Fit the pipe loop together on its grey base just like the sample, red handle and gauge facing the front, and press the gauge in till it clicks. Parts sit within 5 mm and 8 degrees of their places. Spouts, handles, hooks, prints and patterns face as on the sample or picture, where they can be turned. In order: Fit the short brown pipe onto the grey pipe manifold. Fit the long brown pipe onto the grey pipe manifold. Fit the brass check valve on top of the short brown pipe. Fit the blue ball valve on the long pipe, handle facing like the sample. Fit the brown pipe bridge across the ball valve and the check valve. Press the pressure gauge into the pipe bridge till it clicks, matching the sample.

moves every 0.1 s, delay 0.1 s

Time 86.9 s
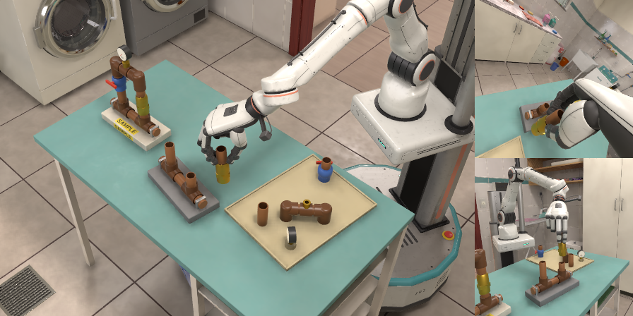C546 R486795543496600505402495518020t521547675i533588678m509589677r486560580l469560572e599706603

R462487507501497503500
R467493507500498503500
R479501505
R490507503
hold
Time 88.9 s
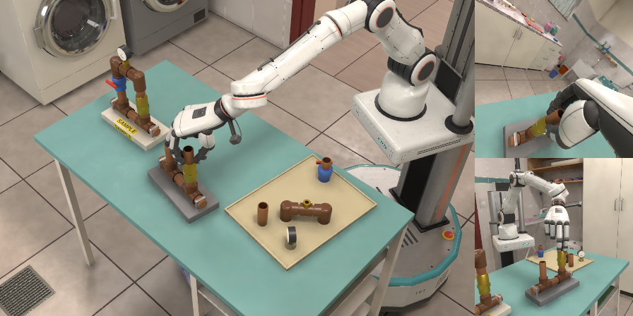C546 R465800546490599508401489511019t520548675i534587678m509589677r485561580l469560572e588715599

hold
hold
hold
R502514503
R501516503
hold
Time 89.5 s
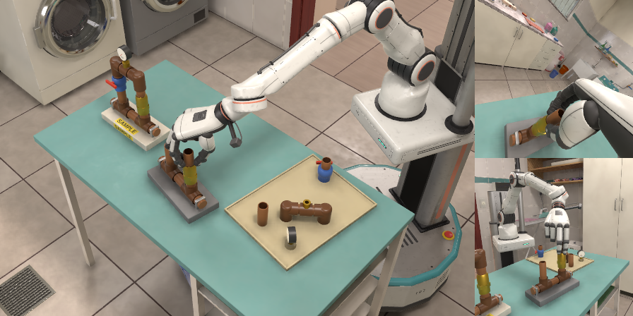C546 R465803546489599508401488511019t520549675i533588677m508590677r485561580l469560572e587715599

R502516503
hold
R502516503
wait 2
R502510502t502513496i499493498m500492497
R501504501t500499500i500499500m500499500
R501501501i500501500m500501500
R501499501t500499500i500502500m500502500
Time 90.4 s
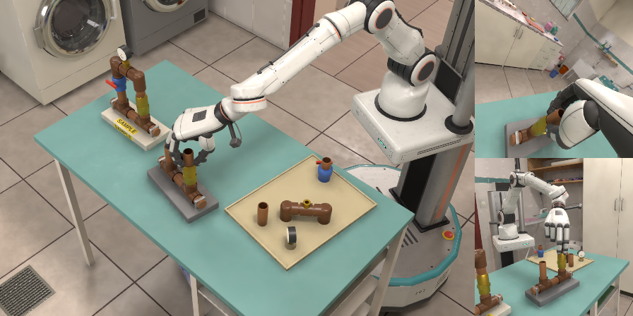C546 R465803546490599508401489511020t519548675i533589678m508590677r485561580l469560572e587715599

R502495501t500499500i500502500m500503500
R501489502t500498500i500502500m500503500
R501480502t501489501i500509500m500508500r500499502l501497503
R502472502t502484501i500513500m500511500r501497509l500498504
R507463502500503500500t502486501i500510500m501508500r500499507l501497508
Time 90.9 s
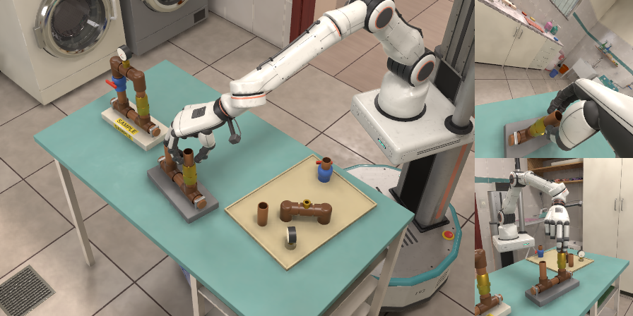C546 R465798546491599508401490511030t519543675i534594678m508596677r485560580l469559573e588715600

R514458503500507499500t501492501r500499504l501500505
R525465506499512499500r500500503l501500503
R535477509499516499500l501500502
R541493511499518498500r500500503l500500502
R542505511500519498500r500500503l500500502
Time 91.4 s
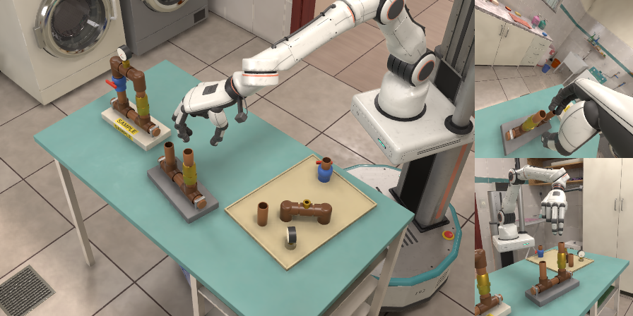C546 R475781548492599508404490528054t521529676i534604678m509604677r486558589l469557581e595709602

R541513512500519498500r500500503l500500502
R541515511500518498500
R541515511500518498500r500499502l501499501
R542516512500519498500l501499501
R541516512499518498500l501499501
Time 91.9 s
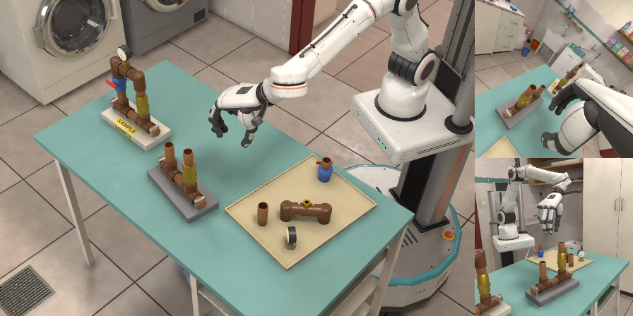C546 R497786553496600507420492559054t521529676i534604678m509604677r486558593l469556584e604704603

R541516511499518498500
R541515512499519498500
R541516511499519498500
R542516512499519498500
R541515512500518498500
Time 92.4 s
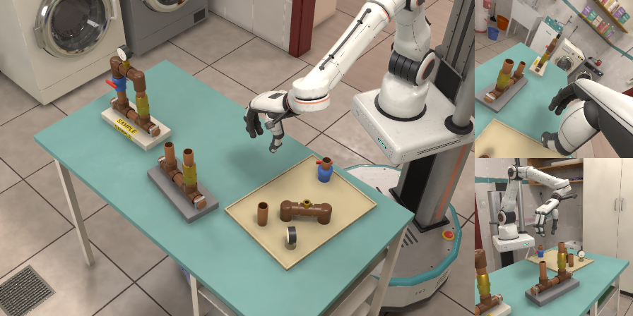C546 R520794558498600504445495583054t521529676i534604678m509604677r486557594l470555584e610702604

R541515512500518498500
R542516511499518499500
R542516512499519499500
R542516512499519499500
R541516512499518499500
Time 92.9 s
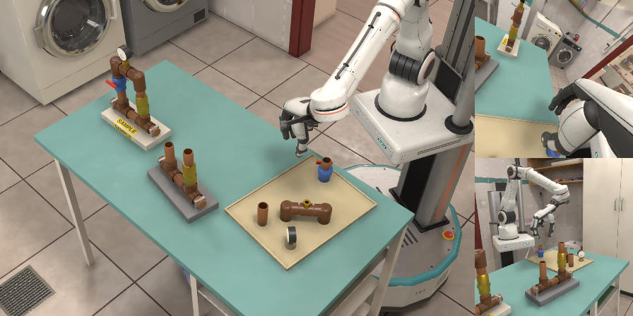C546 R542803564499600502476498597054t521529676i534604678m509604677r486557594l470555584e615700606

R543519512499517499500
R540521511499513499500
R536523510500509499500
R524521507500505499500
R512516504
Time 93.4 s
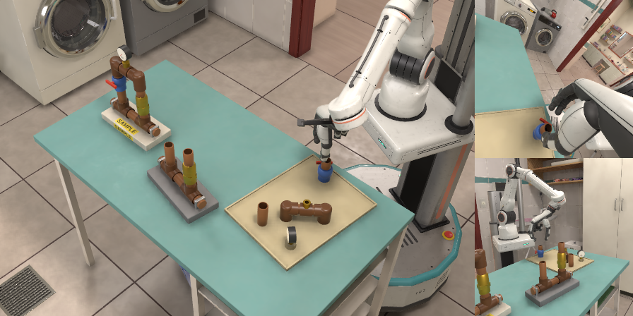C546 R563814569499600500502500600054t521529676i534604678m509604677r486557594l470555584e619698609

R504509503
hold
hold
hold
R500507500500499499500t500505500i500496500m500496500
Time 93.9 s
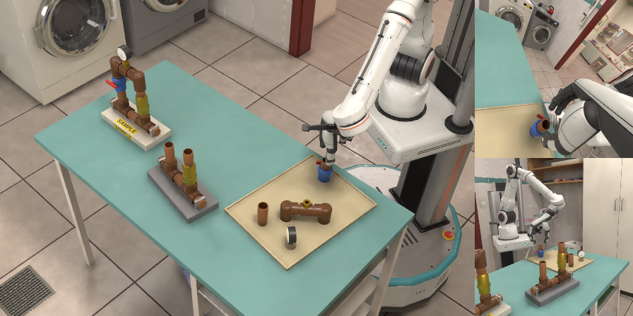C546 R566818569499600500504500600054t521529676i534604678m509604677r486557594l470555584e619698608

R499514499
R499519499i500496500m500496500
R500519500t500503500i500499500m500499500
R500519500499499500500t501511498i499495499m500495499r500500497l500501497
R500515501t500501500i500499500m500499500r499500500l500501500
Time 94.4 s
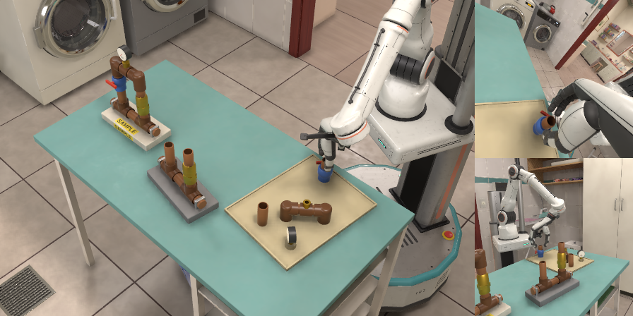C546 R566826569500600501503499600044t521534676i534600678m509599677r486557594l470555584e616700604

R500508502t500507499i500496500m500496500r500500498l500500499
Rt499494501i501501501m500502501r500500502l500500502
hold
Ri500502500
Rt500502500i500497500m500497500
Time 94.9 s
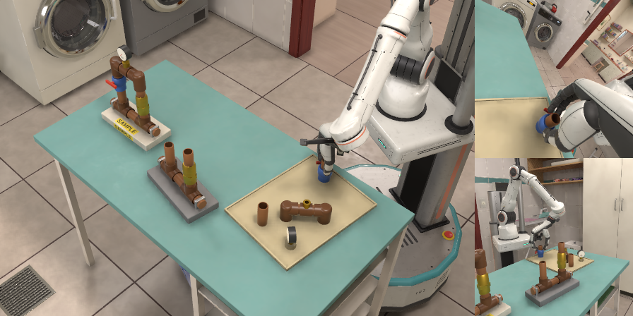C546 R566830569500600500502500600040t521536676i534597678m509598678r486557594l469556584e615701602

R500498500t500509500i500491500m500491500
Rt500512500i500488500m500488500
R500498500t500511500i500489500m500489500
Rt500498500i500494500m500500499
Rt501505498i499498499m499496498r500500499
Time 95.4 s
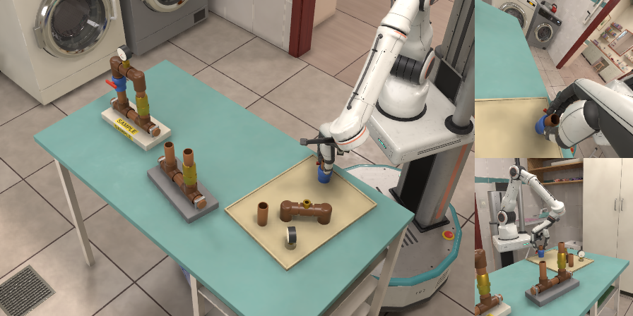C546 R566830568500600500502500600024t521543677i534587678m509590679r486557594l469556585e615701602

R501501501t502518494i498494497m499491496r500500496l501500497
R501500501t503524492i498492496m499489496l501501496
Rt502524493i498491497m500488496r500500496
Rt502525492i498488496m500486494r500500496l501501496
Rt502527491i498486495m500484493r500500496
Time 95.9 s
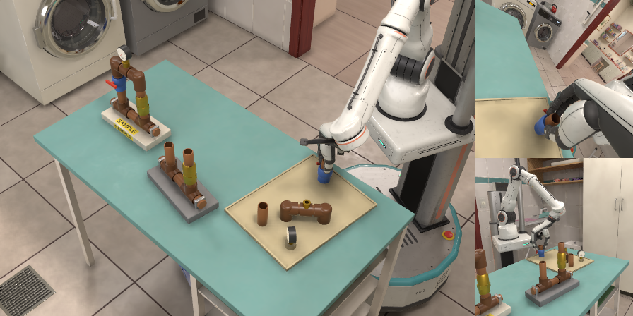C546 R566830568501600500502500600021t522545675i533586678m508589678r486557590l470557581e615701602

Rt503528491i498485495m499483493r500501496l501501497
Ri497484495r500501496l500501497
Rt503528490i497485495r500501496l500501497
hold
Rt502529490r500501497l500501497
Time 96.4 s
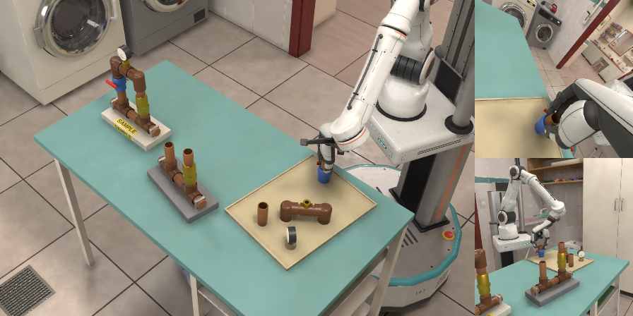C546 R566830568500600500502500600019t522545676i533586678m508586677r486558584l470558576e615701602

hold
Rr499502498l500501498
hold
hold
R500493501r500502499
R498485501
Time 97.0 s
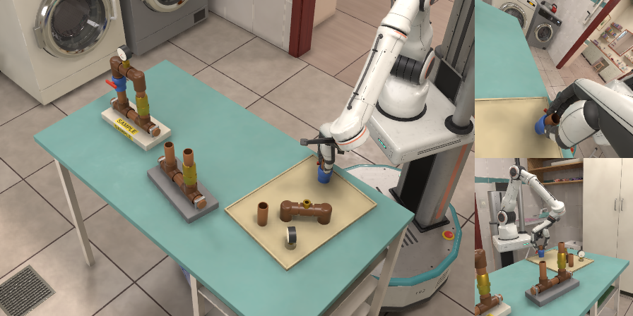C546 R566830568500600500502500600019t521545676i533586678m508586677r486560580l469560573e615701602

R493475501
R486468501500498500500
R476467501500491500500
R469472501501485500500
R468479501501483500500
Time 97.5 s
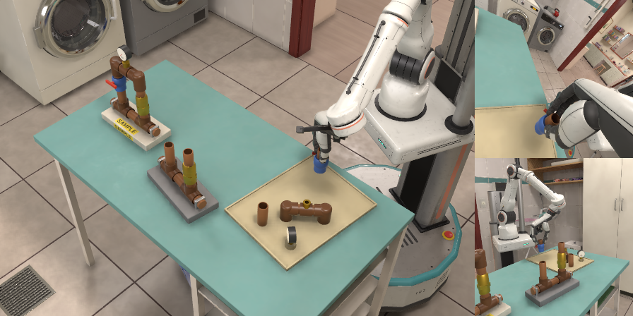C546 R560816568501600500496500600019t521546676i533586678m508586677r486561580l469560572e617699607

R471486501501482500500
R471489501500481501500
R471490501500481501500
R472491501500482501500
R472491500500482501500
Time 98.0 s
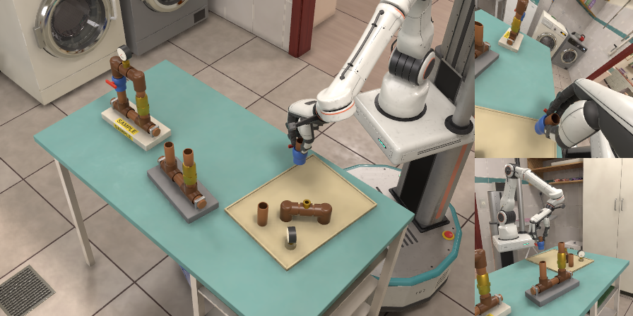C546 R543808568502600501463500593019t521546676i533586678m508586677r486561580l469560572e618698611

R471491500500482501500t501528490
R471491501500481502500
R471491501500481502500
R471490500500481502500
R471490500500482502500
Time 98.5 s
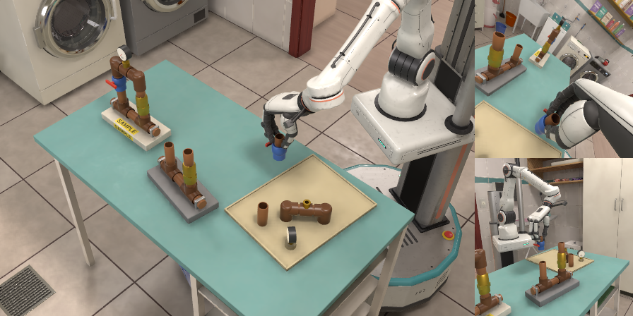C546 R528804568502600502433499574019t521546676i533586678m508586677r486561580l469560572e618697614

R472491501500482501500
R471491501500481501500
R471491501500481502500
R472490500500482502500
R472490500499482502500
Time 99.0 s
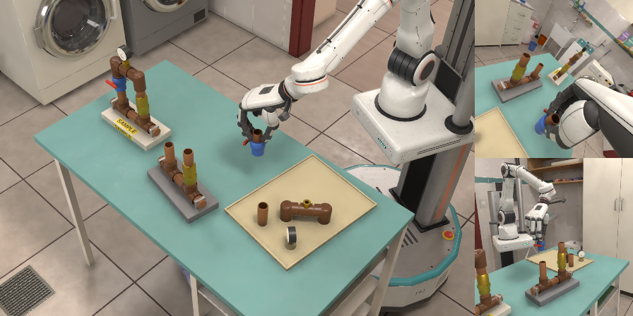C546 R511799569500600504412499547019t521546676i533586678m508586677r486561580l469560572e617697617

R471490501499482501500
R471491501499482501500
R471491500499481502500
R472491501499481502500
R472490501499482502500
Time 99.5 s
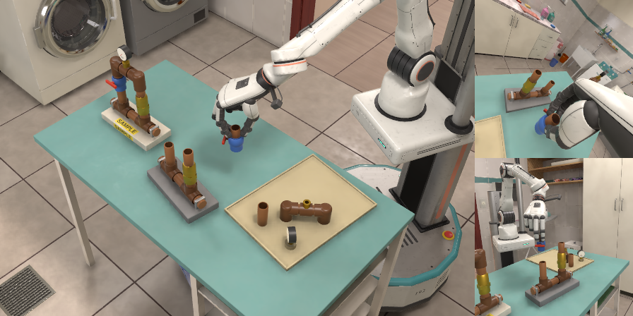C546 R496795568499600504401499514019t521546676i533586678m508586677r486561580l469560572e613697619

R472490501499482502500
R471490500499482501500
R471490501499482502500
R471490501499481502500
R472490501499482502500
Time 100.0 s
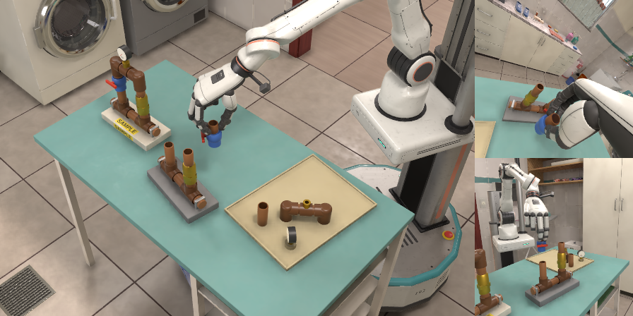C546 R480790569497600503402498479019t521546676i533586678m508586677r486561580l469560572e605700619

R470490501498482502500
R470491501498482501500
R469491501499482501500
R467492500499482501500
R463494500498486501500
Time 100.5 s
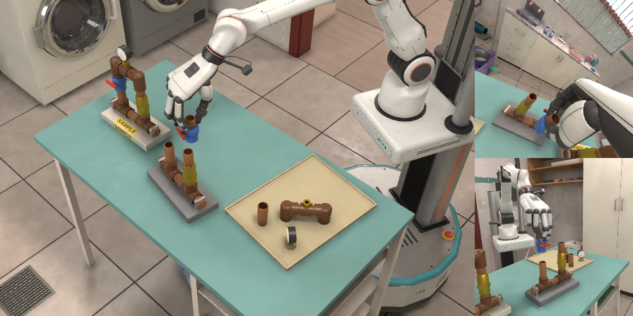C546 R463785569495600502415497447019t521546676i533586678m508586677r486561580l469560572e590707619

R462498500498491501500
R473505500499496501500
R486509500499499501500
R496506500
hold
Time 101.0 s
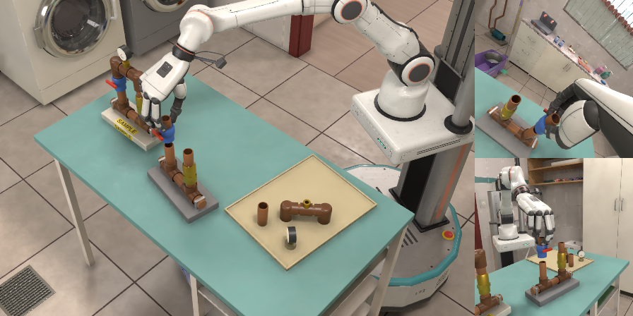C546 R448787569495600501425497434019t521546676i533586678m508586677r486561580l469560572e573720618

hold
hold
hold
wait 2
R502499499
hold
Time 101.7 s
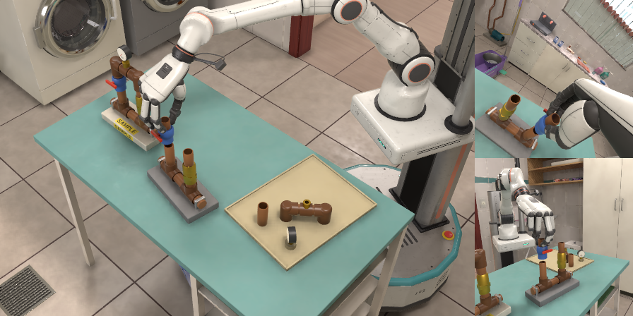C546 R447787569494600500424496435019t521546676i533586678m508586677r486561580l469560572e574720618

R501498500t501527490i497484494
hold
hold
R502503502500501500500
R503507503499502500500
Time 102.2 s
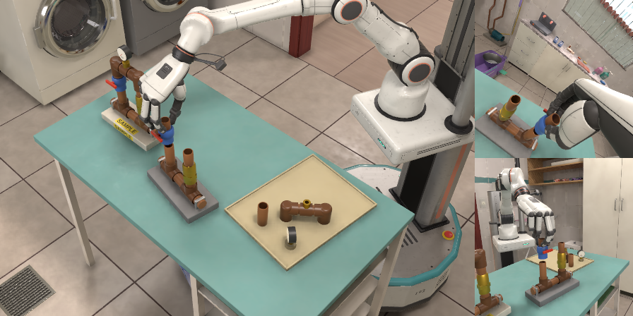C546 R447787569494600500424496435019t520545676i533585678m508586677r486561580l469560572e574720618

R502509503499502500500
R502509502500502500500
R501509501
R501509501
R501509501
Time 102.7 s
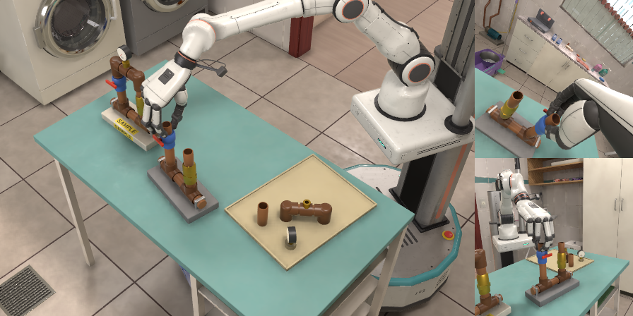C546 R448793569494600500422496437019t520545676i533585678m508586677r486561580l469560572e574719618

R502511501
R502515501
R501518501
R502519501
R502520502t505530490i498486495m500487495
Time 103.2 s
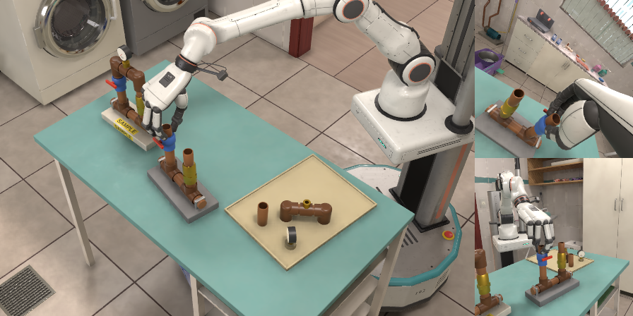C546 R448796569493600499422494437019t520545675i533585677m508586677r486561580l469560572e574719618

R502517502
hold
hold
R502506500t502523493i498489496m500490496
R502502500t501508498i499496499m500497499
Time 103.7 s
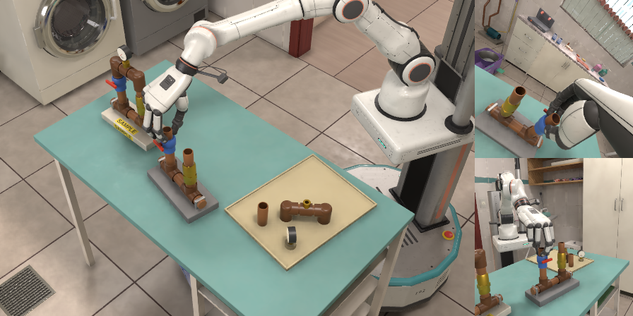C546 R448798569493600500422494437019t521545676i534585677m508586677r486561580l469560572e574719618

R502501500t500499500i500501500m500501500
R502499500t500499500i500501500m500501500
R502495500t500499500i500502500m500502500
R502489500t500498500i500502500m500502500
R502480500t500495500i500507500m500505500r500499502l500499502
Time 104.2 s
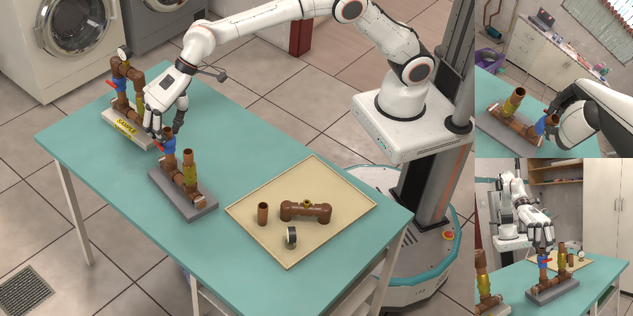C546 R448797569494600500422496437025t521543676i534588678m508589677r486561580l469560572e574719618

R505474499t500488500i500512500m500512500r500500505l499500504
R515469495500498500500t500484500i500516500m500516500r500497508l500498505
R527468491500496500500t500487501i500514501m500515501r500498504l502497508
R538478487500494499500r500496506l502497505
R544493484500491499500i500504500r500498505l501498504
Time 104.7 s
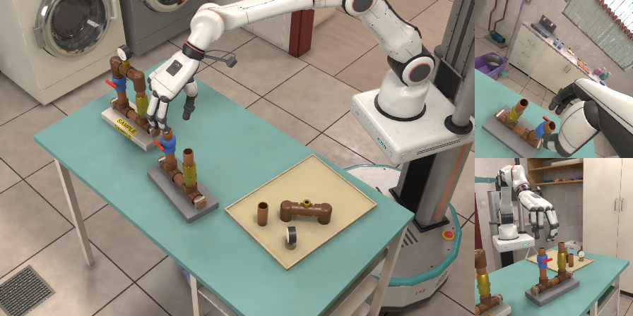C546 R456782566494600499425495434060t521525677i534607678m508607678r486558587l469557580e580714618

R547505482500489498500r500498504l500500503
R547511482500489498500r500500503
R548514482500489498500r500501502l501500502
R548513483500489498500r500501502
R548513483500489498500
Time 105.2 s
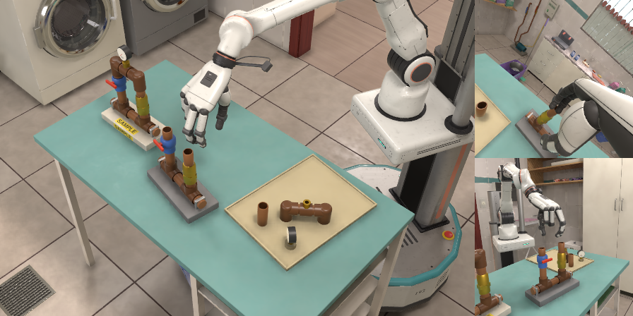C546 R482786556495600499439496421064t521524677i534609678m508609678r486557593l470556584e595704619

R546513483500489498500
R547514482501489498500
R547514482501489498500
R547514482500488498500
R547514483500488498500
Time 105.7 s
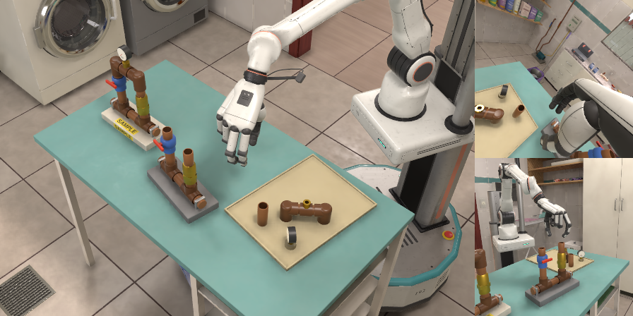C546 R507793545497600499457498410064t521524677i534609678m508609678r486557594l470556585e607699620

R548513483500489498500
R547513482500489498500
R547515483500489498500
R545518483500489498500
R542524485500489499500
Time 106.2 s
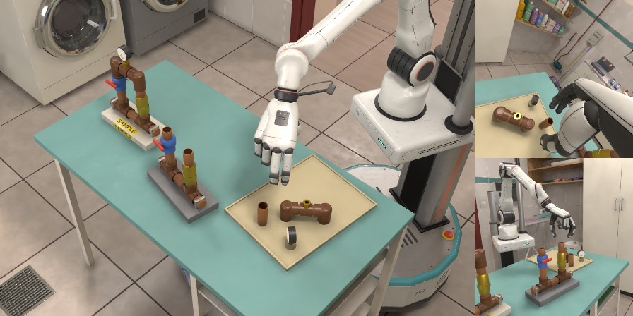C546 R532802535499600500477499403064t521524677i534609678m508609678r486557594l470556585e615696620

R536529487500490499500
R527535490500493498500
R517537494500496499500
R509532498
R503520500
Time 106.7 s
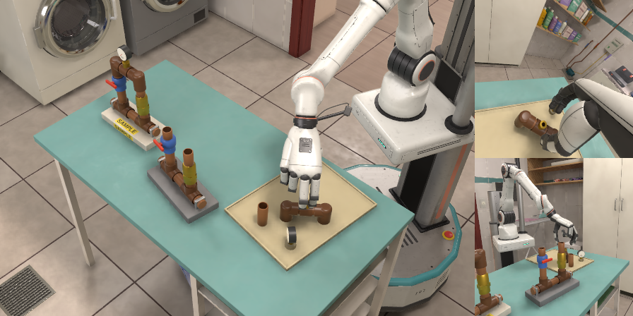C546 R547819529500600501490501400064t521524677i534609678m508609678r486557594l470556585e614697616

R500509501
R500503502
hold
hold
hold
hold
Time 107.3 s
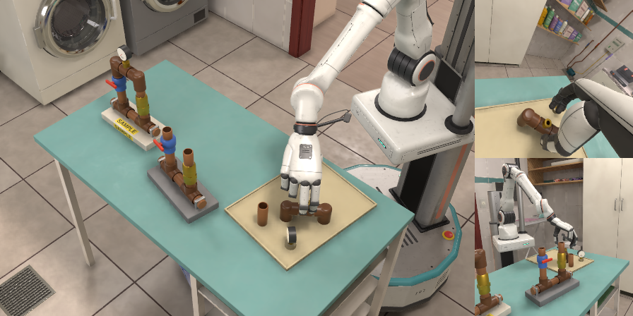C546 R548823529500600500490500400064t521524677i534609678m508609678r486557594l470556585e612698614

hold
R500498501
hold
R500499501
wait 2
R500507502t500505500i500495500m500495500
R501515502499499500500
R501520502t500501500i500499500m501500500
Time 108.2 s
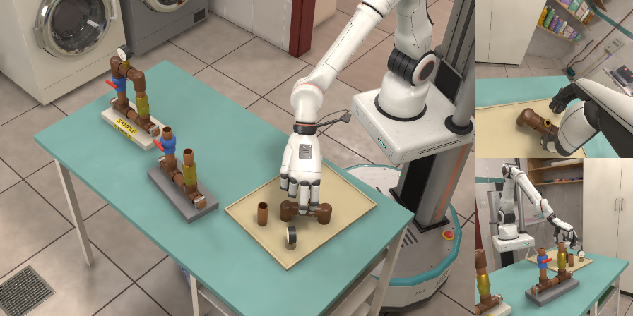C546 R547824529500600500490500400062t521525677i534608678m508608678r486557594l470556585e611699614

R500521501500499500500t501508498i499497499m500497499r500500499l500500499
R501520501t500501500i500499500m500499500r499500500l499500500
R500516501t500506499i500496500m500496499r500500499l500500499
R500508501t501510499i500495500m500495499r500500496l501500496
Rt500498500i500501500m500500501r500500501l501500500
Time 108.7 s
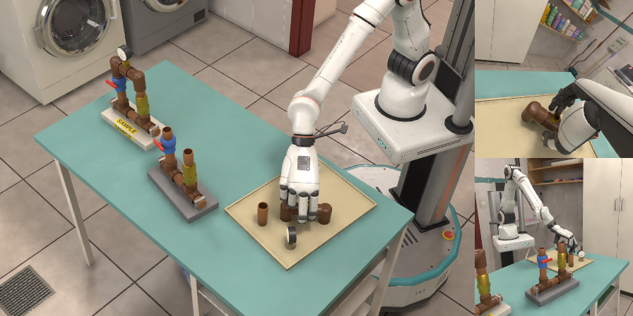C546 R547835529500600500492500400051t521531676i534603678m509604678r486557593l469556584e606702610

Ri500502500m500502501
hold
R501499501t500502500i500497500m500497500
R502498501t500509500i500492500m500490500
Rt500512500i500489500m500488500
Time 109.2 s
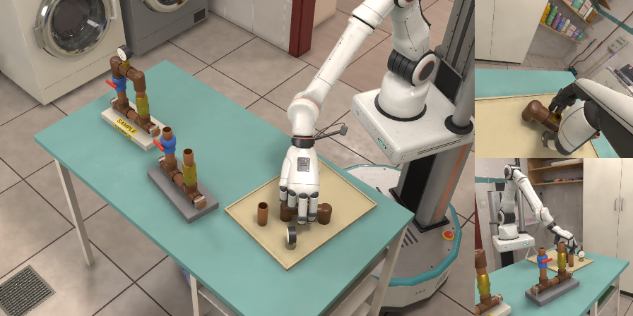C546 R547836529500600500492500400051t521531676i534603678m509603678r486557594l470556584e605702609

Rt500506500i500493500m500494500
R501499501t500505498i500499499m500498498r500501498l500500499
Rt502518495i499494498m500493496r500500496l500500497
Rt503529490i498488496m499487494r500500496l501500496
Rr500500496l501501496
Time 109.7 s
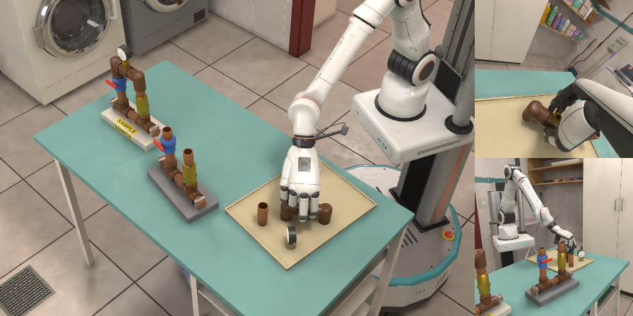C546 R548835529500600500492500400034t522540676i534595677m509595677r486557591l470556582e606702609

Rt502528491i498485496m499485495r500500496l501501496
Rr500501496
Rr500501496l500501497
Rr500501496l500501497
hold
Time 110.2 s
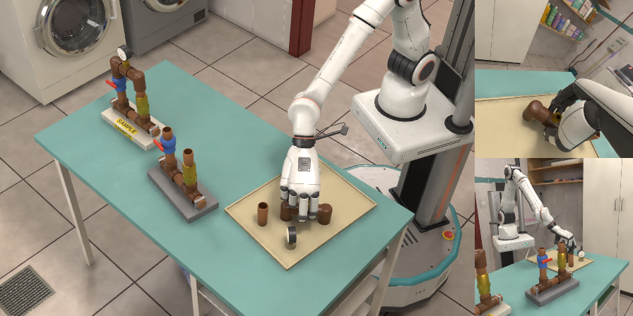C546 R548835529500600500492500400033t522540675i533595677m508594677r486558585l470557577e606702609

Rr499501496l500501497
hold
hold
Rr500502498l500501499
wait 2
R500492501
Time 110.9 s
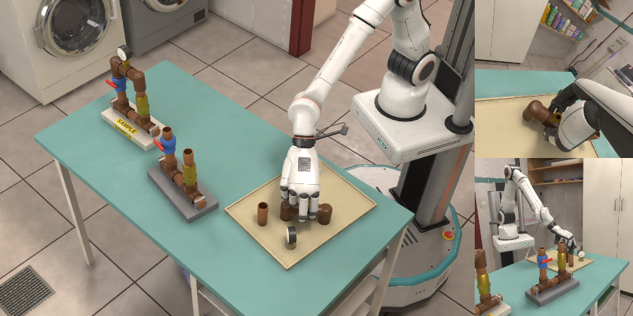C546 R548835529500600500492500400033t522540675i533595677m508594677r486560580l469559573e606702609

R500484501
R498473502
R495465503500501500500
R486458505500504500500
R478455507500507500500
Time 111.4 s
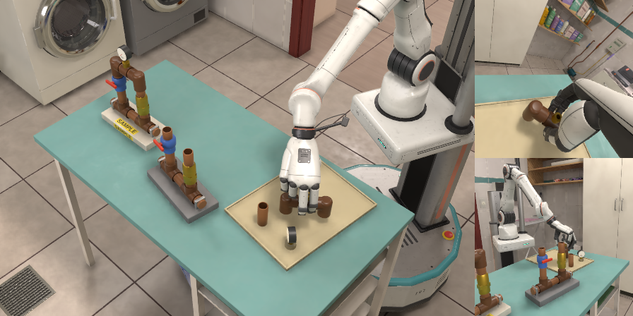C546 R547825530500600500491500400033t522540675i533595677m508594677r486560580l469560573e610699613

R470458510500510499500
R464464512500512499500
R459470514500512500500
R456473514501512501500
R456476514501512500500
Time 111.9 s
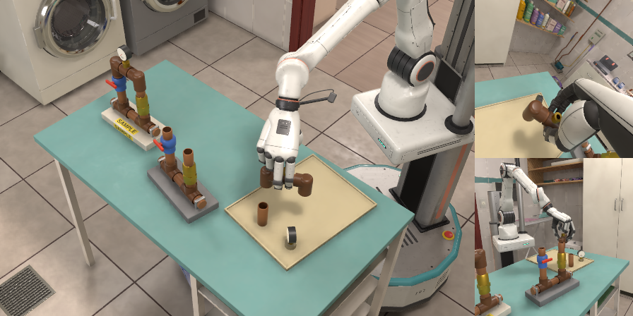C546 R529805535501600499472499404033t522540675i533595677m508594677r486560580l469560573e613697618

R456476514500513500500
R456476515500512501500
R456475515500512501500t501528491m500486495r499502499
R456476514500512501500
R456476514501512501500
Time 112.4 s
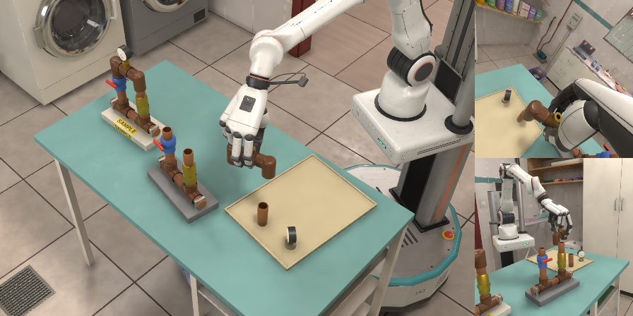C546 R505792543502600499451500413033t522540675i533595677m509594677r486560579l469560573e605700618

R456476514501512501500
R456476514500513501500
R456476515500513501500
R457476514500512501500
R455478514500511502500
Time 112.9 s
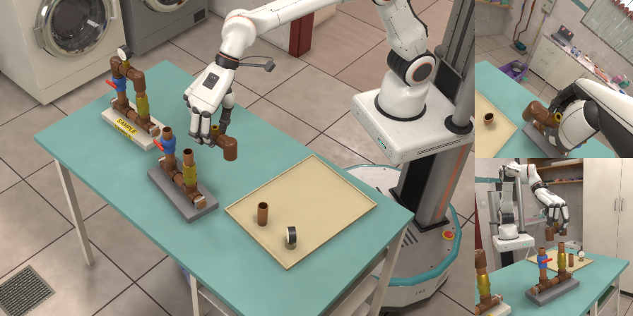C546 R481780550502600500432501427033t521540675i533594677m509594677r485561579l469560573e594705616

R455482514500511502500
R461494513500508501500
R467505511500504501500
R480513506
R493513502
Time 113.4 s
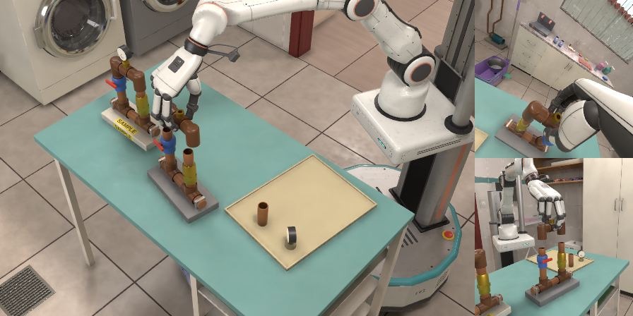C546 R458774558502600499421501439033t521540675i533594677m509594677r485561579l469560573e579716614

R501507501
R502502501
hold
hold
hold
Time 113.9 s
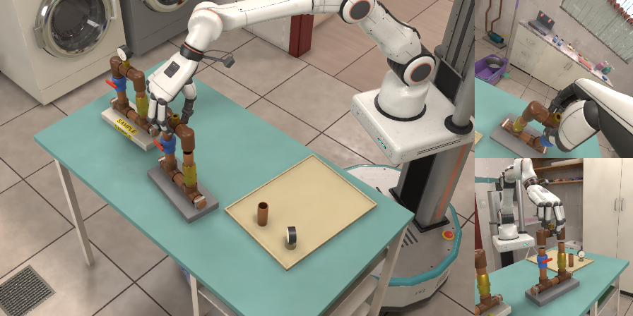C546 R456778558501600499421500439033t521540675i533594677m509594677r485561579l469560573e577717614

hold
R502498500
hold
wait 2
R501503501501501500500
R500507501501502500500
